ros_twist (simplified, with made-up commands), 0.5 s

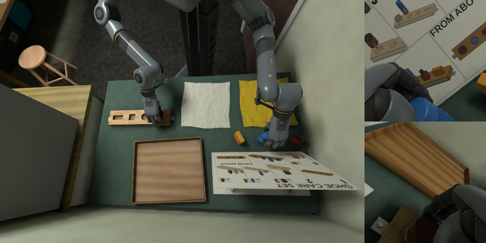R 492 212 48, -1 2 -100, 79 62 0, 41, tips 17 18 123, 26 76 125, 6 75 124, -15 70 121. L 287 678 84, -1 1 -100, -79 -61 0, 31, tips 16 -22 123, 26 -69 125, 6 -69 124, -14 -64 121. Base. Camera 593 567 827, -18 -29 -94, -63 77 -12

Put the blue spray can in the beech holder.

right_twist: {linear: {x: 0.000, y: 0.000, z: 0.001}, angular: {x: 0.00, y: 0.00, z: 0.00}}
right_gripper: {position: 0.040}
right_thumb: {thumb_x: -0.005, thumb_y: -0.038, thumb_z: 0.006}
right_index: {index_x: 0.002, index_y: 0.026, index_z: 0.004}
right_middle: {middle_x: 0.000, middle_y: 0.012, middle_z: 0.002}
right_ring: {ring_x: 0.000, ring_y: 0.000, ring_z: 0.000}
left_twist: {linear: {x: 0.003, y: -0.005, z: 0.034}, angular: {x: 0.00, y: 0.00, z: 0.00}}
left_gripper: {position: 0.015}
left_thumb: {thumb_x: 0.000, thumb_y: -0.006, thumb_z: -0.001}
left_index: {index_x: 0.000, index_y: 0.005, index_z: -0.002}
left_middle: {middle_x: 0.000, middle_y: 0.005, middle_z: -0.001}
left_ring: {ring_x: 0.000, ring_y: 0.000, ring_z: 0.000}
cmd_vel: {linear: {x: 0.000, y: 0.000}, angular: {z: 0.000}}
